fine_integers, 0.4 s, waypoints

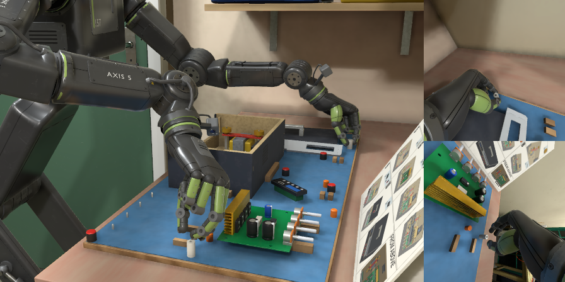R 396 -454 59, -23 -38 -89, 86 -52 0, 16, tips 15 31 124, 24 62 125, 6 63 126, -10 41 66, -21 39 60. L 698 135 34, 23 -40 -89, -87 -49 0, 0, tips 14 -36 124, 16 -58 125, 7 -44 71, -10 -40 63, -21 -39 57. Base. Camera 532 -1081 390, -16 94 -29, 99 16 -1
39592,-45358,5877,24857,14028,-5883,1604,1474,3144,12445,2350,6232,12543,631,6265,12554,-960,4068,6589,-2130,3941,5983,69754,13532,3352,24524,-14352,5962,25,1446,-3556,12372,1586,-5812,12483,658,-4351,7085,-962,-4005,6297,-2068,-3896,5674,0,0,0

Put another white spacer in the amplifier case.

39581,-45352,5886,24859,14029,-5887,1612,1488,3144,12447,2351,6209,12543,635,6305,12554,-964,4070,6521,-2111,3951,5985,69762,13414,4035,24516,-14346,5964,0,1549,-3864,12287,1585,-5514,12384,661,-4360,6681,-1054,-4106,5988,-2161,-4080,5371,-7,-1,-1
